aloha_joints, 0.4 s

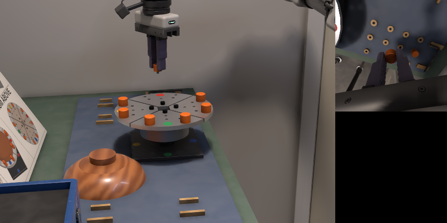R joints 77 101 -80 103 -78 97 -14, 686 -201 136, 1 -1 -100, 67 -75 1, 18. Torso joints 571. Camera 589 959 446, 6 -94 -35, -100 -6 -3
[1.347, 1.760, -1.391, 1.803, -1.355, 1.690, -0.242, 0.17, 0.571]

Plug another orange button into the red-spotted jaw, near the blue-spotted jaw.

[1.303, 1.782, -1.347, 2.040, -1.277, 1.666, 0.048, 0.09, 0.571]
